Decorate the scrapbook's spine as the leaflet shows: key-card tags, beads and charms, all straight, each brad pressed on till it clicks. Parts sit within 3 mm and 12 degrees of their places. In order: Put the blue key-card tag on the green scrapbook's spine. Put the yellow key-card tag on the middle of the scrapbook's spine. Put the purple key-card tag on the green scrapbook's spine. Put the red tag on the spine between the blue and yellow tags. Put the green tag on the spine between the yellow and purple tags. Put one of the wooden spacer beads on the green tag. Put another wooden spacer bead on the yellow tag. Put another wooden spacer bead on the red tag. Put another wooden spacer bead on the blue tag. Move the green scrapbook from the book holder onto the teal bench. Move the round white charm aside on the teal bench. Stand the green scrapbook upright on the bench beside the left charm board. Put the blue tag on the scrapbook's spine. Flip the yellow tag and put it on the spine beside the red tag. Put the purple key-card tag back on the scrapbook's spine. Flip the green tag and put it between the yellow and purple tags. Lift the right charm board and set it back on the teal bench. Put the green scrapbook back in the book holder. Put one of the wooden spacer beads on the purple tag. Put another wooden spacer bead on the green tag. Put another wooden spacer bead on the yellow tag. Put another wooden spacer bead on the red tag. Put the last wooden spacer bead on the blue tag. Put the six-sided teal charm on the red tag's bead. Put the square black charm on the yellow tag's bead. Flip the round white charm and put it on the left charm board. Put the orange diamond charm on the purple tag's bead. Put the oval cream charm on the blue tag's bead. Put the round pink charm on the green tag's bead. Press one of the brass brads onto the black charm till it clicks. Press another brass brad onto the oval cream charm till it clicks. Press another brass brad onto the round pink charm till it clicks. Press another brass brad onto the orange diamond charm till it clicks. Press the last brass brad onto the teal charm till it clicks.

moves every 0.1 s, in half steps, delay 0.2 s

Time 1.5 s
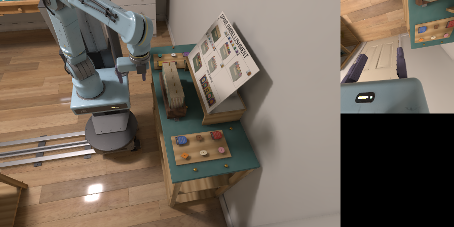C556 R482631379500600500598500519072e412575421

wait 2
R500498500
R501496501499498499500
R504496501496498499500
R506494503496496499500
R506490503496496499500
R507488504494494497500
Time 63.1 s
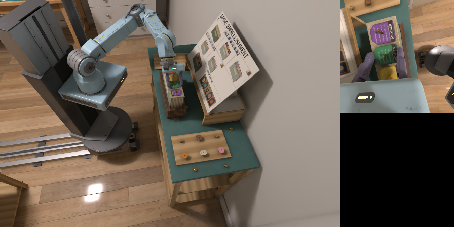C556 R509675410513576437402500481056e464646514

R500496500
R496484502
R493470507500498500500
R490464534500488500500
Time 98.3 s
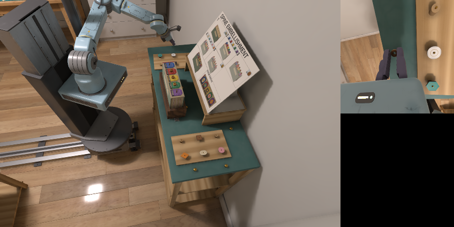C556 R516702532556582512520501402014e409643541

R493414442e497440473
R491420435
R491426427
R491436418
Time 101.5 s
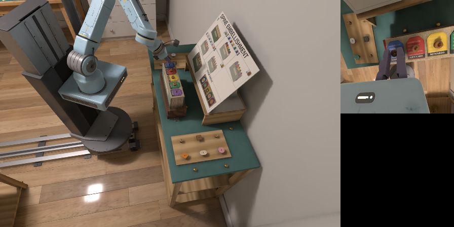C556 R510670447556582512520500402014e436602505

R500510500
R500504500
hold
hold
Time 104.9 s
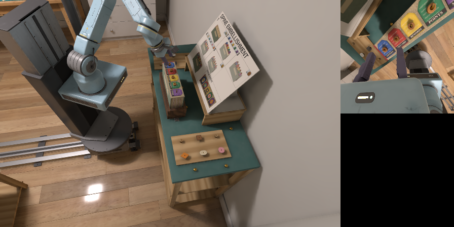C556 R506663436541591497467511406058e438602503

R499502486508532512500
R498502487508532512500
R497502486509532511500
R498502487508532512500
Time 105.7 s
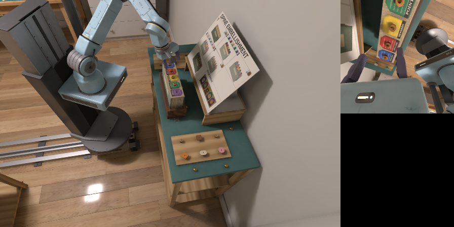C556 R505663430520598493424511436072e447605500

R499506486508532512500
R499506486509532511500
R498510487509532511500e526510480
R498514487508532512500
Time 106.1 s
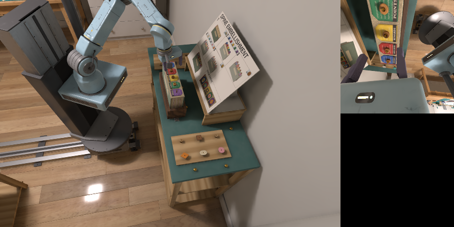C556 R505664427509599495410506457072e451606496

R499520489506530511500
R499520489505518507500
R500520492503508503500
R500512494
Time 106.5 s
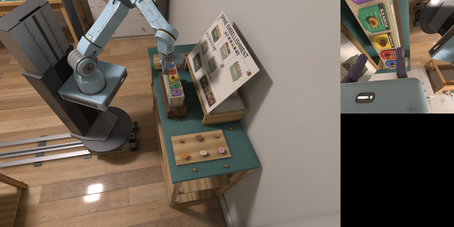C556 R504668424500600499402500479072e457608491

R499504499
hold
hold
R500514500
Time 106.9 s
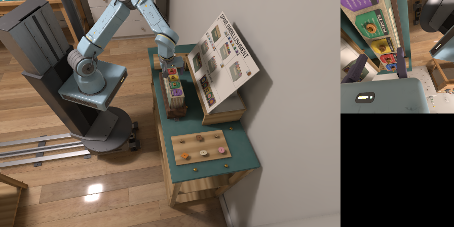C556 R504670423500600500402500481072e459609490

R500526500
R501530499
R500526500
R500524500
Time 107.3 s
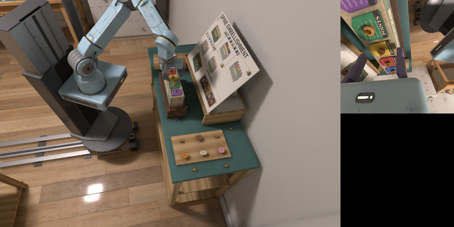C556 R504673423500600500402500481072e460610491

R500524500
R500528500
R500532500
R500530500e515522508
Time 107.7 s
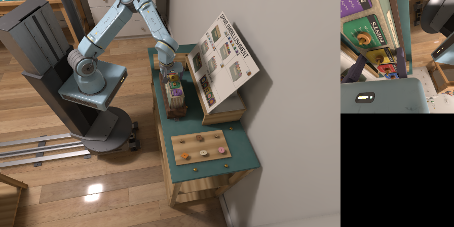C556 R504679423500600500402500481072e462613491

R500524500e512518508
R501516501
R503506500
hold
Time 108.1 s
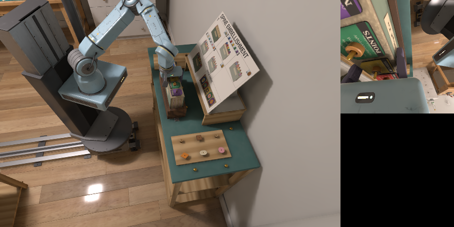C556 R504685423500600500402500481072e464617492

hold
R500500500500500500460
R500500500500500500460
R500500500500500500460
R500500500500500500490
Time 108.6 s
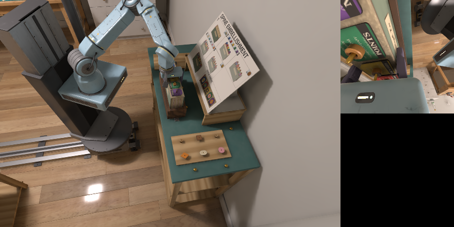C556 R504685423500600500402500481071e465617492

R500500500500500500490
R500500500500500500490
hold
hold
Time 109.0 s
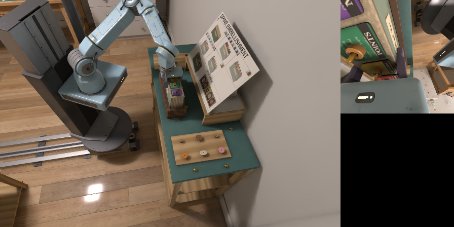C556 R505685423500600500402500481068e465617492

R500498500
R500490500
R500480500
R500466500
R500454500
R500442500
R499438499
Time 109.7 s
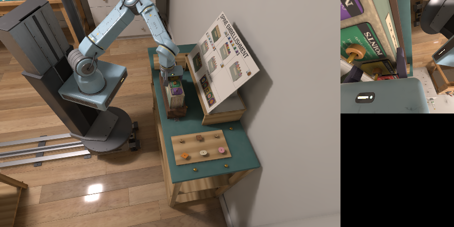C556 R505682423499600500402499481068e464615492

R499440499
R499444501
R500454500e489488498
R500466500e493494499
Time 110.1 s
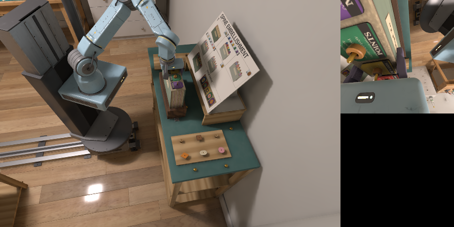C556 R505671423499600500402499481068e459609490

R503480500e493494499
R500490500500500497500e496494499
Re497496500
hold
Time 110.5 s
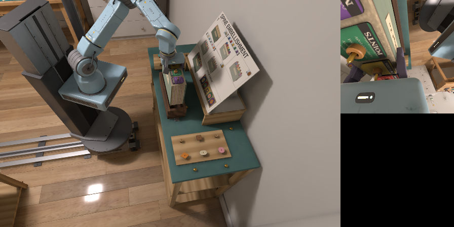C556 R505664423499600500402499481068e457607489

R497494503
R494492516500496497500
R490490532500492497500
R483490552500488497500
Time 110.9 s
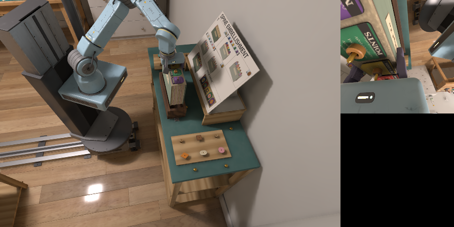C556 R504664423499600500402499481068e457607490

R476490568501484496500
R474490579501476499500
R475490580501470499500
R477492579501468499500
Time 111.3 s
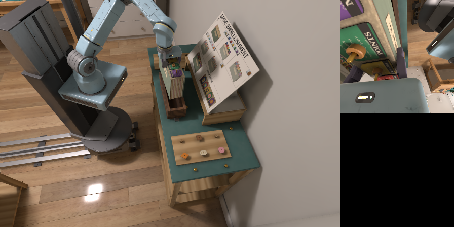C556 R501663434500600499404500472068e449606497

R478494575501466499500
R481494572501464499500
R481494572501464499500e448500534
R481494572501466499500e450504531
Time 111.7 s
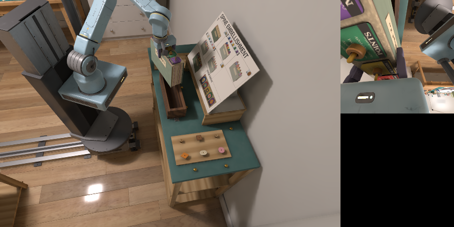C556 R496663451500600500414500450068e436604506

R485496573501466499500e449500524
R491498573501466499500e454498518
R496500575501464499500e461500516
R502500578501466499500e468502514
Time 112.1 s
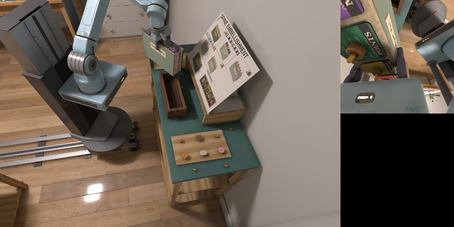C556 R492663467500600500431500428068e425604513

R506500579501466499500e474502511
R514504580501464499500e485506511
R519504580501464499500e495508509
R522504580501466499500e500510508
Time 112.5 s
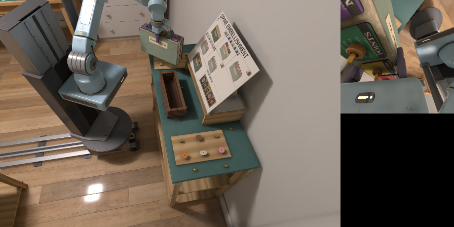C556 R492664484500600499453499412068e417605517

R523506581501466499500e506510508
R524506584503464500500e509512508
R522506583503466500500e512514508
R522508580501466499500
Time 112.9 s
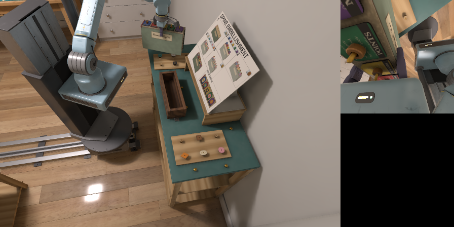C556 R497666502500600499478499402068e417608520

R525514577501466499500
R524530563503468500500
R519544544503474500500
R514550526503482500500
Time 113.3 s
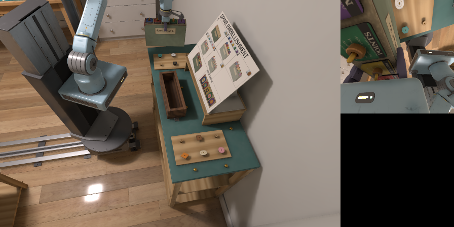C556 R502670520501600499505499400068e420613523

R509544514503492500500
R504536504503496500500
R500532503
R499522499501500501500
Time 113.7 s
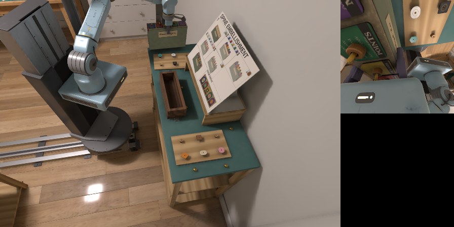C556 R505681527501600499519499402068e424620527

R499514499
R499508499
R499506499e504510504
Re500510506
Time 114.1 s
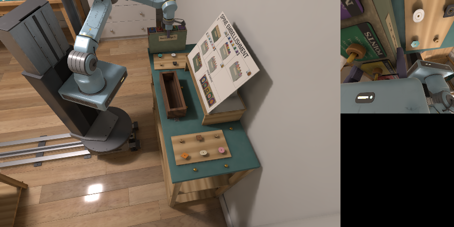C556 R505687527501600499520499402068e424623528

R499504501
hold
hold
R500494500501500499500
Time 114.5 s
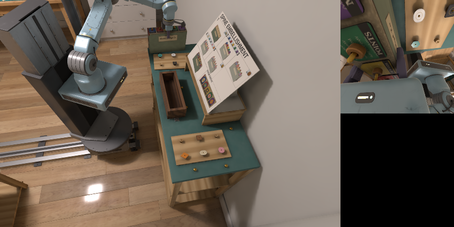C556 R505688527500600500520500402068e425624529

hold
hold
hold
hold
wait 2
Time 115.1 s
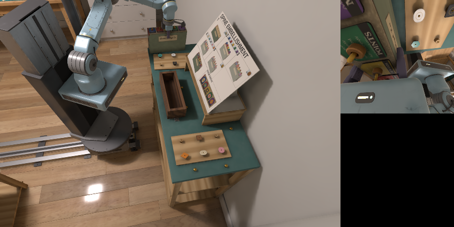C556 R505688527501600500520500402068e424624529

hold
R500494500501500499510
R500500500500500500500
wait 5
R500504500
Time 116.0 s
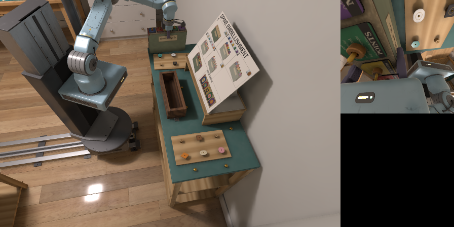C556 R505688527501600500520500402072e425624529

R500508497
R500500497
R499480499
R500460500
R500448500499500501460
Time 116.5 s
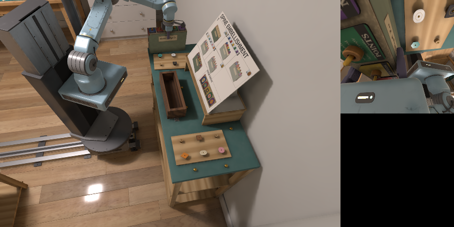C556 R505688527500600500520500402072e425624529

R500436494500502500460
R499428489501506499460
R499436469503514497490
R496454442505526494490e487474485
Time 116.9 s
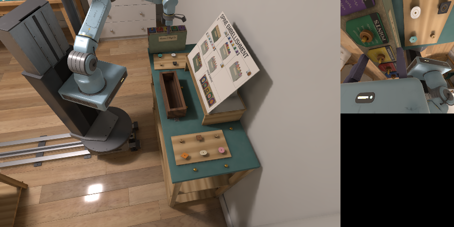C556 R505678526500600499519499402068e424618525

R495478425507534493490e485484492
R494490421507536493500e488484492
R493494418507536493500e494484489
R495494420507536493500e497486489
